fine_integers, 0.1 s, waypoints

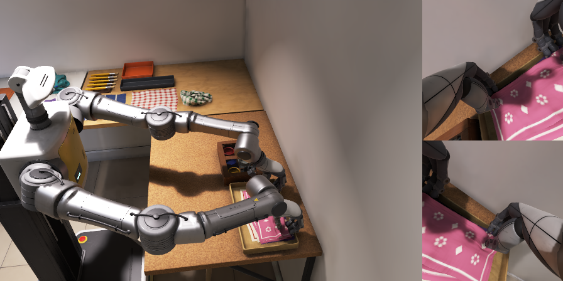R 844 -273 821, -5 0 -100, 100 -1 -5, 17, tips 16 34 135, 25 68 135, 6 67 136, -12 68 131. L 841 -100 823, -3 0 -100, -100 2 3, 18, tips 16 -34 134, 25 -68 135, 6 -68 135, -11 -68 131. Base. Camera 543 -986 1805, 6 78 -63, 99 -11 -4
84354,-27293,82113,-22109,-21797,475,1714,1580,3406,13454,2468,6753,13548,647,6728,13554,-1159,6822,13139,84132,-9956,82259,21859,-22298,-343,1771,1580,-3387,13421,2481,-6783,13512,637,-6772,13506,-1144,-6825,13144,0,0,0

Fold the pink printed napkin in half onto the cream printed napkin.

85460,-27390,83258,-22484,-22155,-211,1721,1581,3467,13443,2468,6704,13563,636,6704,13541,-1137,6757,13139,85178,-9953,83335,22187,-22615,448,1758,1590,-3468,13421,2479,-6790,13511,650,-6724,13505,-1141,-6831,13141,-39,-52,7
